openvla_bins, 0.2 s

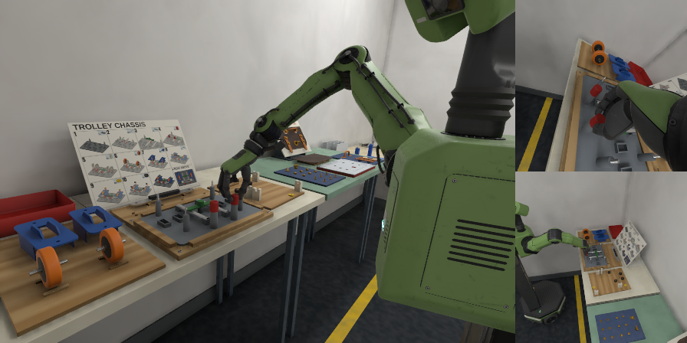R -67 72 826, -6 96 26, -90 7 -44, 16, tips 15 31 124, 24 63 125, 6 61 125, -10 43 56. Base. Camera 383, 6 -96 -26

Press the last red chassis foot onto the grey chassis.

128 127 128 128 129 128 49 128 119 131 129 133 129 128 133 129 128 128 128 128 128 128
